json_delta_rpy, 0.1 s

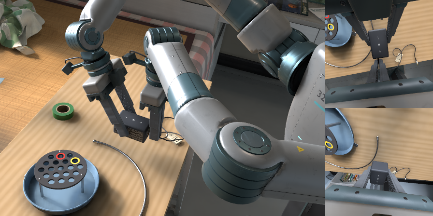R 454 -344 89, -33 37 -87, -75 -66 0, 55. L 409 -277 100, -3 4 -100, -75 -67 0, 6. Camera 793 316 755, -43 -65 -63, -88 47 12

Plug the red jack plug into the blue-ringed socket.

{"right": {"position": {"x": -0.6, "y": 0.7, "z": -0.3}, "grip": 0.35}, "left": {"position": {"x": 0.6, "y": -0.5, "z": 0.0}, "grip": 0.00}}
